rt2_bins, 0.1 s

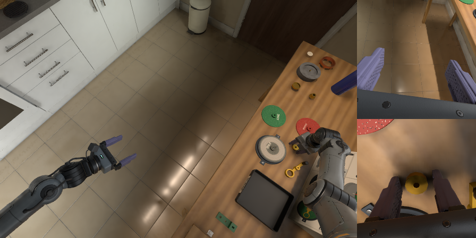R 335 -661 14, 0 0 -100, -94 -35 0, 48. L 395 192 219, 47 -73 -50, -83 -56 4, 94. Camera 216 -7 930, 37 -5 -93, -12 -99 0

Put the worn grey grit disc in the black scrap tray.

0 128 128 130 128 128 128 125 128 128 128 128 128 128 0
